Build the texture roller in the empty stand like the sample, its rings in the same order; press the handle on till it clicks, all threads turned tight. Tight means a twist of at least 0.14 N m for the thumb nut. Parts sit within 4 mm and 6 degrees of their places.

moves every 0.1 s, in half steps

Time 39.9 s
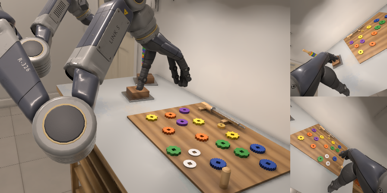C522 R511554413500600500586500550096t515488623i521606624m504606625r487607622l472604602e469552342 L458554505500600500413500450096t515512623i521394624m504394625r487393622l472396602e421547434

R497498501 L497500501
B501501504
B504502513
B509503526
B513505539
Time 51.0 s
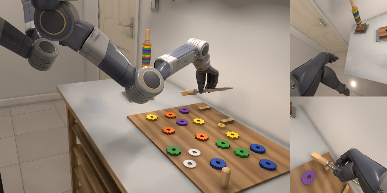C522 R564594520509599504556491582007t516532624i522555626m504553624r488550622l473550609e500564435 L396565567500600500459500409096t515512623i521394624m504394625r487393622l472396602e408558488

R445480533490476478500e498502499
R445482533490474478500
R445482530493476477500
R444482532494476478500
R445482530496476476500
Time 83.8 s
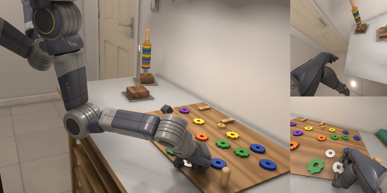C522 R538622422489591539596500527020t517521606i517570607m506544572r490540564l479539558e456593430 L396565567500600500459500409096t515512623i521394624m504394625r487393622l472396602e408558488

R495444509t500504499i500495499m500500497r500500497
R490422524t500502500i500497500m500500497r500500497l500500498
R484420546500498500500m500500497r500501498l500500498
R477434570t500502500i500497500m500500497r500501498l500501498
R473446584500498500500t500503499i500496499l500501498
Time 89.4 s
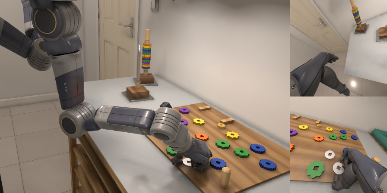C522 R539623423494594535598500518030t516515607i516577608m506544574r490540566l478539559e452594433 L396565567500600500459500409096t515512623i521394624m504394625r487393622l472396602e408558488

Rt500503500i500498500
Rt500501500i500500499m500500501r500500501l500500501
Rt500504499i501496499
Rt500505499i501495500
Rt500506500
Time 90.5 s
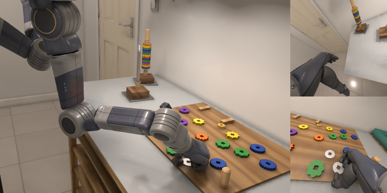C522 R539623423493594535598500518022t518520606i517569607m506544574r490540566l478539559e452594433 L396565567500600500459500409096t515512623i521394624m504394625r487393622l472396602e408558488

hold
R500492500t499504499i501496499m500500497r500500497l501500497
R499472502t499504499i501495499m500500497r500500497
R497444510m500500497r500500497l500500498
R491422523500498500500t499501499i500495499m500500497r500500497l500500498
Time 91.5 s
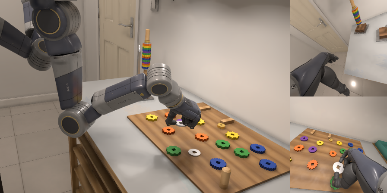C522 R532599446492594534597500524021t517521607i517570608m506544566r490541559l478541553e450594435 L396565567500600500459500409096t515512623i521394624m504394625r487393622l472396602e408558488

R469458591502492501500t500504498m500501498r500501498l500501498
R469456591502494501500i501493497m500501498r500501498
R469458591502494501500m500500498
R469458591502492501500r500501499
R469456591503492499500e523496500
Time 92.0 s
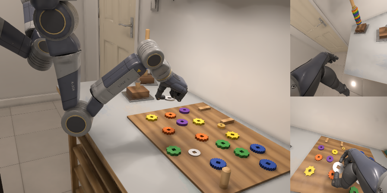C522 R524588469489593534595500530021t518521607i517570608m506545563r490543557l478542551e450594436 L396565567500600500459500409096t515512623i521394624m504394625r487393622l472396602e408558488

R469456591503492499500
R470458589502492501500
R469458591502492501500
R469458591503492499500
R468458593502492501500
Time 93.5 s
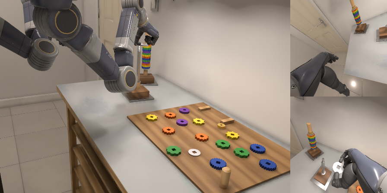C522 R500556548480592534587501550021t517521607i517570608m506544566r490542559l479541553e480572471 L396565567500600500459500409096t515512623i521394624m504394625r487393622l472396602e408558488

R473494577503494499500t499502499i500495498
R477500561503496499500t499503499i500494498m500501499r500500499l500500499
R482502545m500501498r500501498
R488502532503498499500l500501498
R493502519t500501499i501496499l500501500
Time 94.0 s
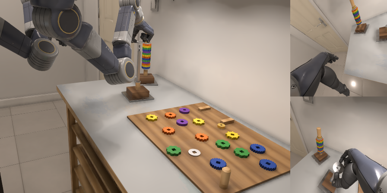C522 R495556564479591534585500553021t517521607i517569608m506545565r490543557l478541552e479567479 L396565567500600500459500409096t515512623i521394624m504394625r487393622l472396602e408558488

R495500509m500499501r500499501l500500501
R496498502i501496498m500499502r500499502l501499502
hold
hold
hold
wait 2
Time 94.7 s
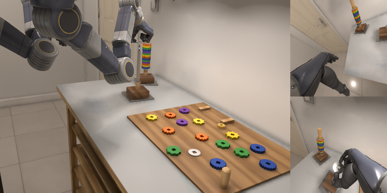C522 R494557565479591535585500553021t517521607i517569608m506544566r490542559l479540554e478567479 L396565567500600500459500409096t515512623i521394624m504394625r487393622l472396602e408558488

hold
hold
R499510495500498496500
R500522493501498494500
R500536496500500496500
R499544497
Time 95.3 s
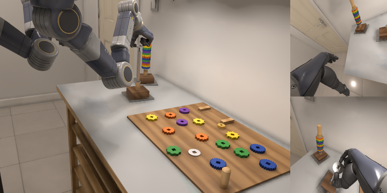C522 R495563565481592535584497554021t517521607i517569608m506544567r490542559l479540554e477570476 L396565567500600500459500409096t515512623i521394624m504394625r487393622l472396602e408558488

R497546498
R497546498
R498560499
R498576499
R498586499e480534463
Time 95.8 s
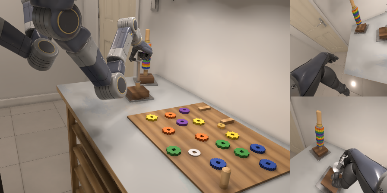C522 R495581565481592535584497554021t517521607i517569608m506544567r490542559l479540554e472578469 L396565567500600500459500409096t515512623i521394624m504394625r487393622l472396602e408558488

R498590499e481530461
R498584499
R497570498
R497554498
R498540499i500498499m500500501r500500501
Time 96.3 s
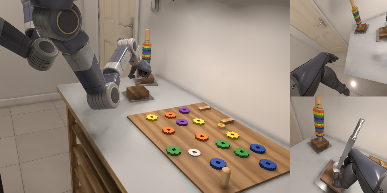C522 R495601565481592535584497554021t517521607i517569608m506544567r490542559l479540554e467585461 L396565567500600500459500409096t515512623i521394624m504394625r487393622l472396602e408558488

R499524497t500501500i500499500r500500501
R499514497t500499500i500501500m500500499r500500499
Rt500497500i500502500m500500499r500500499
Rt500496500i500504500
Rt499495500i499507500m500500502r500500502l500500501
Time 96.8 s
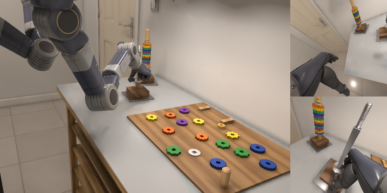C522 R495604565481592535584497554026t517518607i517573608m506544566r491542559l479540554e466586460 L396565567500600500459500409096t515512623i521394624m504394625r487393622l472396602e408558488

Rt499498500m500500505r500499504l500500502
Rm500500506r500499505
Rm500500505r500499503l500500502
Rr499500502
Rr499500502l500500502
Rm500500501
Rt500499503i499503505r500500501
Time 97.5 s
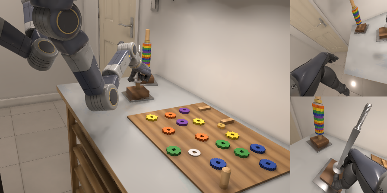C522 R495604565481592535584497554029t516516607i516577608m506544574r490540566l478540558e466586460 L396565567500600500459500409096t515512623i521394624m504394625r487393622l472396602e408558488

Rt501492512i498512514l500499501
Rt501482516i499521515
Rt497476511i500522508
Rt499482504i501513502l501500501
Rt499490500i501506500
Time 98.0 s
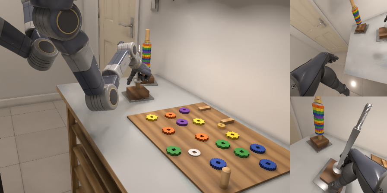C522 R495604565481592535584497554067t515492624i515605624m506544574r490540566l478539559e466586460 L396565567500600500459500409096t515512623i521394624m504394625r487393622l472396602e408558488

Rt500496499
hold
R499498497t500508501i500496501
R509496482t500516501i500489501
R521492461t500515501i500488501
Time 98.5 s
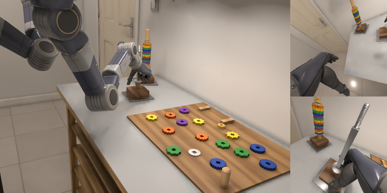C522 R496604563481592535584497554059t515497624i515598626m506544574r490540566l479539560e465586459 L396565567500600500459500409096t515512623i521394624m504394625r487393622l472396602e408558488

R538490441t500512500i500491499
R550490425500504500500i500491499
R560494419500510500500t500505500i500499500
R564500420500512500500t500510500i500494501m500500498r500500498l500500498
R569504420498514499500t500502500i500497500m499500500r500499500l500499500
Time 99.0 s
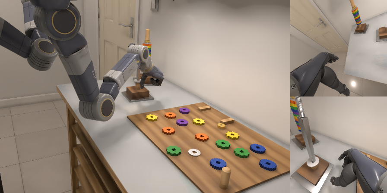C522 R510602543484592536588497548039t515511624i515587626m506544574r490540566l479539559e462590449 L396565567500600500459500409096t515512623i521394624m504394625r487393622l472396602e408558488

R569506420497516501500t500504500i500492500m500500499r500500499l500500499
R568506422499518502500t500496500i499500500m500500501r500500501l500500501
R570506423500518500500e503502479
R570506423498516499500i500502500
R570506423497516501500
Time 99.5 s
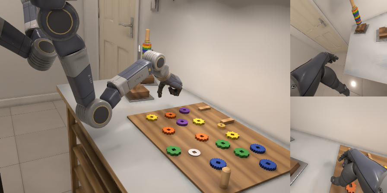C522 R531604522489592537594498534038t515510624i515583626m506544574r490540566l479539559e461591443 L396565567500600500459500409096t515512623i521394624m504394625r487393622l472396602e408558488

R570506423497518501500
R568504422498518499500
R568504422500518500500
R570506423500518500500
R570506423498516499500
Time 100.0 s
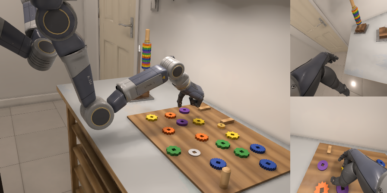C522 R551606500495592538598499517039t515510624i515583626m506544574r490540566l479539559e465590441 L396565567500600500459500409096t515512623i521394624m504394625r487393622l472396602e408558488

R570504423498516499500
R570504423498518499500
R568506422497518501500
R568506422499518502500e539482486
R570504423500518500500
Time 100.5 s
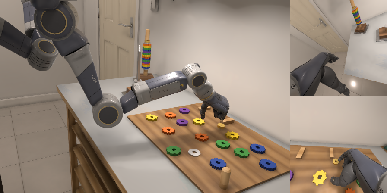C522 R571609478500593537600500501039t515510624i515583626m506544574r490540566l479539559e473587438 L396565567500600500459500409096t515512623i521394624m504394625r487393622l472396602e408558488

R570504423498518499500
R569504424498518499500
R567504423500516500500
R563504426500516500500
R558504434498516499500
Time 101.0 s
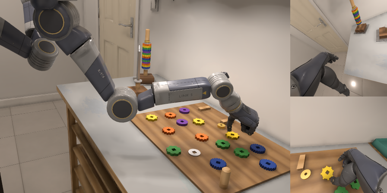C522 R591611457505593537599501485039t515510624i515583626m506544574r490540566l479539559e486579435 L396565567500600500459500409096t515512623i521394624m504394625r487393622l472396602e408558488

R550502444498514499500
R537500457498510499500
R527500467498508499500
R516500477
R508498486500502500500
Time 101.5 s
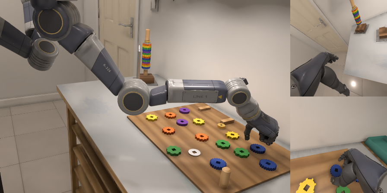C522 R601612446508593535597501477039t515510624i515583626m506544574r490540566l479539559e493572433 L396565567500600500459500409096t515512623i521394624m504394625r487393622l472396602e408558488

R501498494500502500500
hold
R497498501
hold
hold
hold
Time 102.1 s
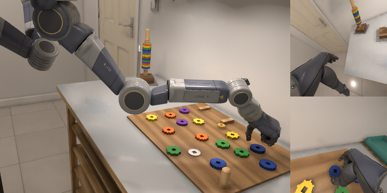C522 R602612445508593535597501476039t515510624i515583626m506544574r490540566l479539559e494571432 L396565567500600500459500409096t515512623i521394624m504394625r487393622l472396602e408557488

R497510498
R497524498t500501500i500501500
R498530499501502498500t500505500i500496500r500500499
R498524499t500504500i500498500r500501500
R496516500t500504500i500496500r500501500
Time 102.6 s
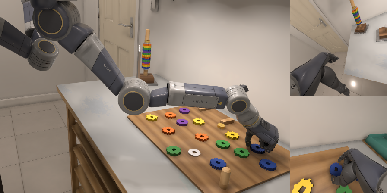C522 R602617445509593535597500475035t515512624i515582626m506544574r490540566l479539559e493572433 L396565567500600500459500409096t515512623i521394624m504394625r487393622l472396602e408558488

R498508499t500504500i500495500r500500501
Rt500501500i500498500r500499500
Rt500508499i501492499m500500498r500500498l500500499
Rt500515498i501487498m500500497r500500497l501500497
Rt500517498i501486498m500500497r500500497
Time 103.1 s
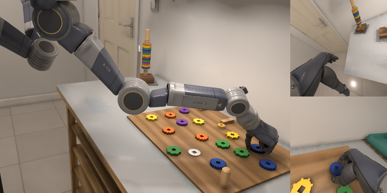C522 R602619445509593535597500475030t516514624i516575625m506544573r490540565l478539559e493572433 L396565567500600500459500409096t515512623i521394624m504394625r487393622l472396602e408558488

Rt500518498i501488498m500500497r500500497l501501497
R498498499i501488498m500500497r500500497
R497480501t500518497i501487497m500500497r500500497l500500498
R496458502m500500497r500500497l500500498
R486432512498498499500t501516497i501485497m500500497l500500498
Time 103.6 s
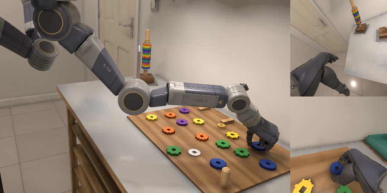C522 R602615445509593535597500475027t515517624i515575625m506544567r490540560l479540554e493572433 L396565567500600500459500409096t515512623i521394624m504394625r487393622l472396602e408558488

R473418526500496500500m500500497r500501497l500501498
R457426544500494500500e484516504
R443442559500494500500m500501498l500501498
R436452569502494501500m500501498r500501499
R434458572502492501500
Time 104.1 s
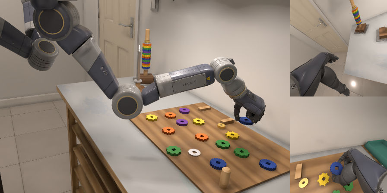C522 R592598457508593535598499479028t515517624i514575625m506544564r490541557l478541552e487578436 L396565567500600500459500409096t515512623i521394624m504394625r487393622l472396602e408558488

R432460571500492500500
R432460571500492500500r499501499
R434460572499492502500
R434462572501492503500
R434460572502492501500
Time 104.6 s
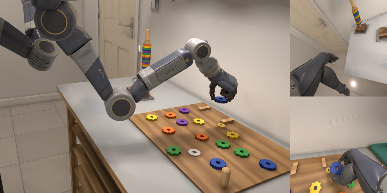C522 R573587477506593535599500486028t515517624i514575625m506545563r490542556l478541551e481582441 L396565567500600500459500409096t515512623i521394624m504394625r487393622l472396602e408558488

R434460572500492500500
R434460572500492500500e499498518
R432460571502492501500e503496518
R433460569500492500500
R435460570500492500500
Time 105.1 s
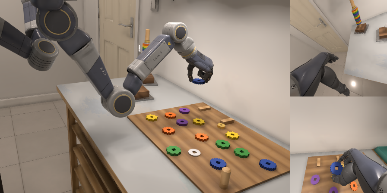C522 R553576499503593536600499493028t515517624i514575625m506545563r490542556l478541551e480582447 L396565567500600500459500409096t515512623i521394624m504394625r487393622l472396602e408558488

R434460572499492502500
R435460570499492502500
R435462570502492501500
R432460571502494501500
R432460571500494500500
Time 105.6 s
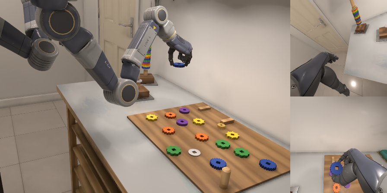C522 R535565519500593536600500500028t515517624i514575625m506545563r490542556l478541551e482578458 L396565567500600500459500409096t515512623i521394624m504394625r487393622l472396602e408558488

R435460570500492500500e508472545
R435460570500492500500e507468546
R433460569500492500500e502466550
R432464571500492500500e496468554
R431468573500492500500e490468555
